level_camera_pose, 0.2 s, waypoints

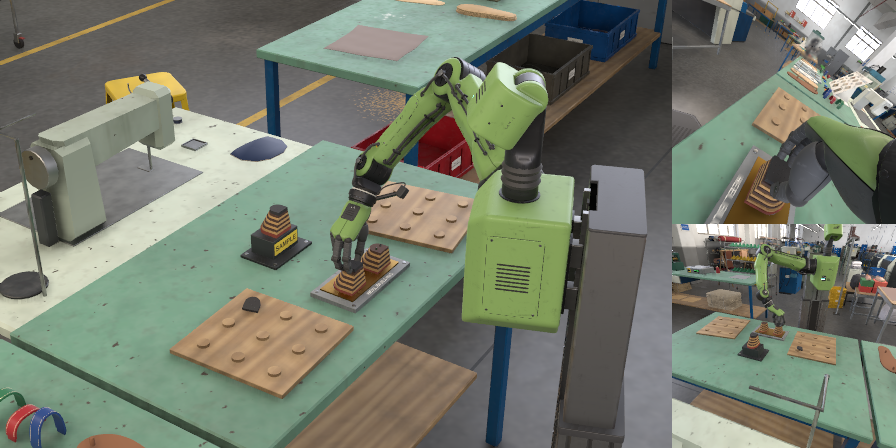R 25 1201 1929, -1 100 -3, -59 -3 -81, 28, tips 15 24 124, 24 68 125, 5 66 124, -10 43 56. Base. Camera 1283, 0 49 87, 100 1 0
R506800732499600497441497419028t500500500i500500500m500500500r500500500 B500500500

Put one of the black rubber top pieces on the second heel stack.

R506800732499600497441497419013t504538485i498482494m500484493
